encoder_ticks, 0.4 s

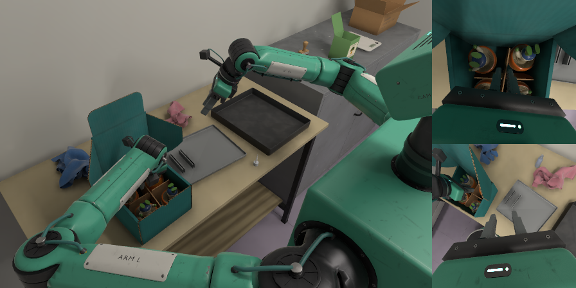R joints 77 36 -67 104 -107 81 24, 640 -86 309, 34 33 -88, 65 -76 -3, 35. L joints 76 37 -93 98 -120 70 61, 654 156 112, 33 -3 -94, -10 -100 0, 14. Torso joints 696. Base. Camera 31 467 906, 52 -52 -68, -68 -74 4
2919,2452,1291,3234,828,2969,2322,35,2912,2469,995,3159,681,2850,2739,14,696,0,0,2048

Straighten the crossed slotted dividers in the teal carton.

2919,2452,1291,3234,828,2969,2322,35,2904,2460,993,3147,677,2844,2739,14,696,0,0,2048
